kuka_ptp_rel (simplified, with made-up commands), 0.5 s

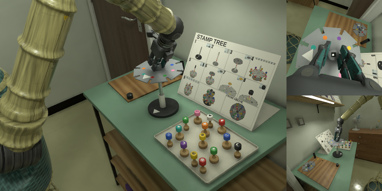R joints 158 21 6 111 21 -43 -95, 699 -172 238, 13 58 -80, 97 -23 -1, 31. Torso joints 498. Base. Camera -14 -983 779, 51 67 -54, 73 -67 -15

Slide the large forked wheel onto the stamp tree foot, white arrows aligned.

PTP_REL {A1 -6.98, A2 2.51, A3 1.24, A4 2.28, A5 0.29, A6 7.81, A7 -4.93}
GRIP(21.4)
